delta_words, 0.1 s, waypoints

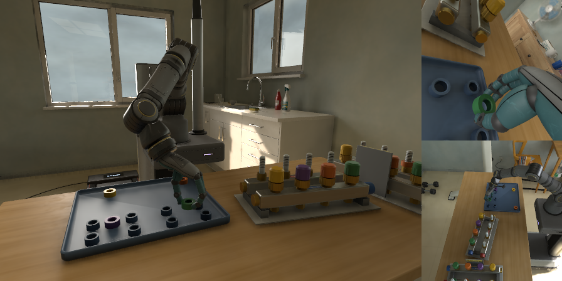R -51 252 517, 0 100 0, 92 0 -39, 26, tips 13 20 104, 20 58 105, 6 58 105. Base. Camera 307, 0 21 98, 100 0 0

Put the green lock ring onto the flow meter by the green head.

R right 53 up 43 away 22 tipaway 0 close 15t500510498i499495499m500495499 B500500500
